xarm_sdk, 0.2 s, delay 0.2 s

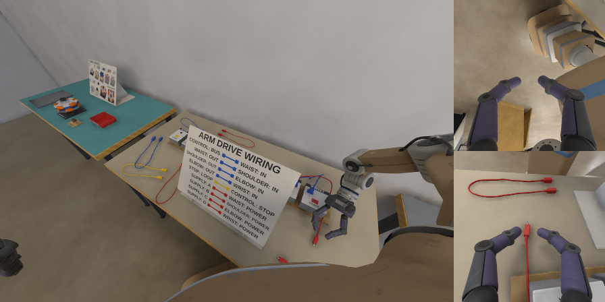R 147 -418 873, -38 66 -64, 83 55 8, 26, tips 0 -21 146, 0 21 146. L 213 261 1236, -22 3 -98, -30 -95 4, 28, tips 0 23 146, 0 -22 147. Base. Head -18 46. Camera 91 -26 1486, 66 -21 -72, -31 -95 0
right.set_servo_cartesian([146.8, -418.3, 872.9, 173.2, -49.6, 129.0])
right.set_gripper_position(174)
right.move_thumb(0.0, -21.4, 145.8)
right.move_index(0.0, 21.0, 146.2)
left.set_servo_cartesian([213.5, 261.5, 1236.4, 177.8, 12.6, -17.9])
left.set_gripper_position(189)
left.move_thumb(0.0, 22.7, 146.1)
left.move_index(0.0, -21.9, 146.6)
base.move(0.0, 0.0, 0.0)
head.move(-18.0, 46.1)

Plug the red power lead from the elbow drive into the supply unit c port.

right.set_servo_cartesian([147.9, -416.2, 873.4, 173.8, -49.4, 128.6])
right.set_gripper_position(175)
right.move_thumb(0.0, -21.3, 145.8)
right.move_index(0.0, 21.1, 146.1)
left.set_servo_cartesian([213.5, 261.5, 1236.4, 177.8, 12.7, -17.9])
left.set_gripper_position(195)
left.move_thumb(0.0, 23.5, 146.4)
left.move_index(0.0, -22.3, 146.9)
